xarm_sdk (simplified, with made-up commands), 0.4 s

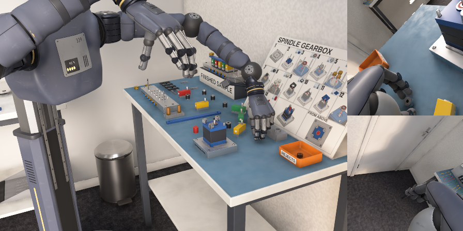R 560 -183 383, 0 0 -100, 100 0 0, 96, tips 15 -12 123, 21 106 124, 4 106 125, -13 107 122, -28 104 102. L 605 317 18, 0 0 -100, -62 78 0, 23, tips 15 -28 124, 23 -65 126, 6 -66 125, -10 -40 66, -21 -39 59. Base. Camera 939 -806 575, -47 80 -38, 87 49 -5
right.set_servo_cartesian([559.7, -182.8, 383.3, -179.9, 0.0, 90.0])
right.set_gripper_position(850)
right.move_thumb(14.9, -12.0, 123.1)
right.move_index(21.1, 105.6, 124.2)
right.move_middle(3.9, 106.3, 125.3)
right.move_ring(-12.5, 106.7, 121.6)
right.move_little(-28.1, 104.4, 102.2)
left.set_servo_cartesian([604.9, 316.6, 17.8, 179.9, -0.2, -141.4])
left.set_gripper_position(201)
left.move_thumb(15.0, -27.9, 124.1)
left.move_index(23.5, -65.4, 125.6)
left.move_middle(6.4, -65.8, 125.2)
left.move_ring(-9.8, -40.0, 65.8)
left.move_little(-21.0, -38.7, 59.4)
base.move(0.0, 0.0, 0.0)

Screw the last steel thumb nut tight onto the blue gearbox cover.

right.set_servo_cartesian([559.5, -183.0, 383.4, -180.0, 0.0, 90.0])
left.set_servo_cartesian([604.9, 316.5, 18.7, 180.0, -0.1, -141.4])
left.set_gripper_position(123)
left.move_thumb(15.0, -31.9, 124.1)
left.move_index(23.5, -59.3, 125.6)
left.move_middle(6.4, -60.8, 125.2)
left.move_ring(-9.8, -39.6, 65.6)
left.move_little(-20.7, -38.7, 59.4)
base.move(0.0, -0.2, 0.0)
